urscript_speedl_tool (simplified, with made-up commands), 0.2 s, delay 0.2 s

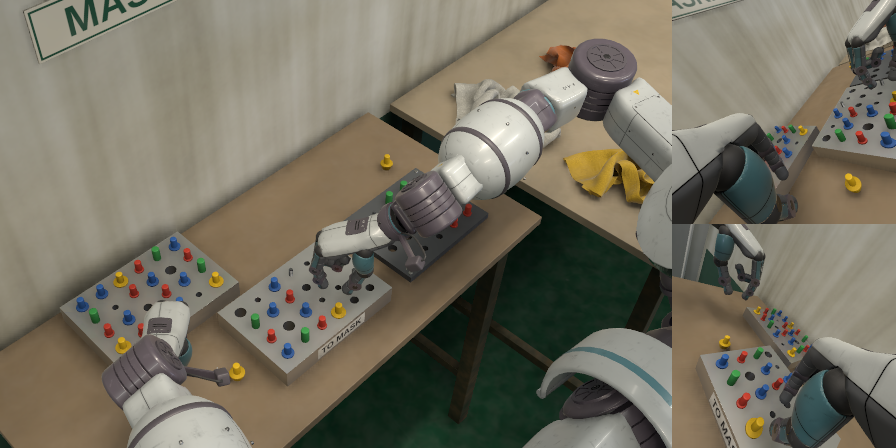R 17 1109 920, -13 99 2, -97 -13 19, 11, tips 22 36 154, 23 80 155, 9 54 93. L -237 1088 752, -3 97 23, 13 23 -96, 11, tips 21 -36 153, 23 -80 155, 9 -54 93. Base. Camera 2031, 1 72 69, 100 -1 0

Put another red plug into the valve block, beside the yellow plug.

right: speedl(in_tool([-0.183, -0.130, -0.014, 0.05, -0.01, 0.00]), a=5)
right: rq_move(232)
right: set_thumb([0.000, 0.000, 0.000])
right: set_index([0.000, 0.000, 0.000])
right: set_middle([0.000, 0.000, 0.000])
left: speedl(in_tool([0.000, 0.000, 0.000, 0.00, 0.00, 0.00]), a=5)
left: rq_move(232)
left: set_thumb([0.000, 0.000, 0.000])
left: set_index([0.000, 0.000, 0.000])
left: set_middle([0.000, 0.000, 0.000])
set_base([0.000, 0.000, 0.00])
